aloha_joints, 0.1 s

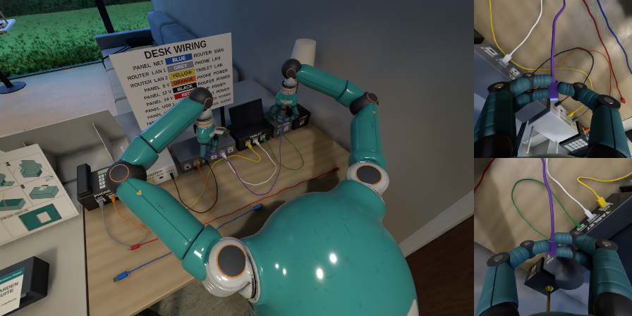R joints 121 78 -62 95 105 -109 4, 524 -274 182, -1 0 -100, 71 70 -1, 6, tips 0 -13 130, 12 9 131, -12 11 131. L joints 130 58 -67 97 109 -104 26, 495 97 186, -1 -1 -100, -70 71 0, 8, tips 0 14 129, 12 -10 130, -12 -12 131. Torso joints 338. Base. Camera -49 279 754, 61 -33 -72, -49 -87 -1
[2.271, 1.016, -1.173, 1.694, 1.902, -1.811, 0.460, 0.07, 0.000, 0.014, 0.129, 0.012, -0.010, 0.130, -0.012, -0.012, 0.131, 2.106, 1.365, -1.088, 1.654, 1.830, -1.894, 0.062, 0.05, 0.000, -0.013, 0.130, 0.012, 0.009, 0.131, -0.012, 0.011, 0.131, 0.338, 0.000, 0.000, 0.000]

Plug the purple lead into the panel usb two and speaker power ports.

[2.272, 1.024, -1.170, 1.707, 1.905, -1.810, 0.466, 0.00, 0.000, -0.001, 0.120, 0.012, 0.002, 0.123, -0.012, 0.003, 0.123, 2.109, 1.369, -1.086, 1.666, 1.834, -1.895, 0.071, 0.00, 0.000, 0.001, 0.121, 0.012, -0.003, 0.123, -0.012, -0.003, 0.123, 0.338, 0.019, -0.008, -0.001]
